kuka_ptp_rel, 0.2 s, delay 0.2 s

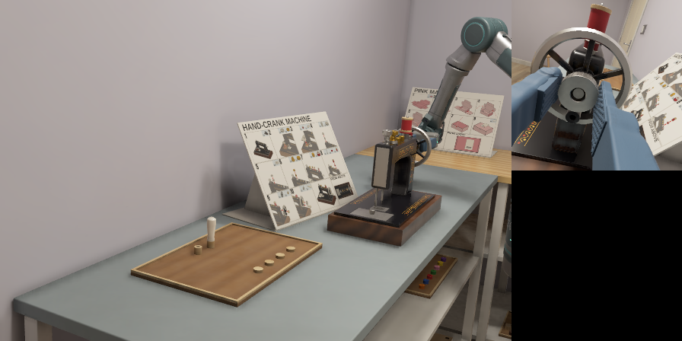R joints 49 50 110 66 99 20, 460 -156 190, 41 91 1, 91 -41 -2, 37. Torso joints 167. Base. Camera 759 1748 521, 8 -97 -23, -99 -10 5

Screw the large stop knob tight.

PTP_REL {A1 0.28, A2 0.58, A3 0.59, A4 -0.38, A5 -0.21, A6 22.89}
GRIP(32.5)
